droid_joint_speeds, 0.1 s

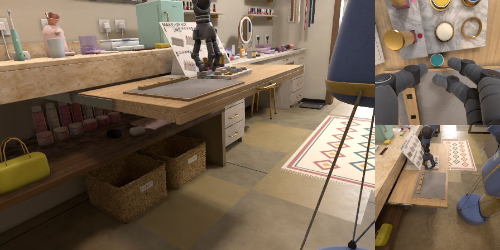R joints 121 21 -127 108 -59 21 -8, 728 -80 874, -3 -1 -100, -100 0 3, 20, tips 0 -29 176, 15 27 178, -15 2 168. Torso joints 566. Base. Camera -42 780 987, 69 -65 -31, -70 -71 -7

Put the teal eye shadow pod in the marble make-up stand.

[-0.04, -0.01, -0.01, 0.00, 0.01, -0.04, 0.01, 0.88, 0.000, 0.000, 0.000, 0.000, 0.000, 0.000, 0.000, -0.016, -0.013, -0.001, 0.000, 0.000, 0.00]
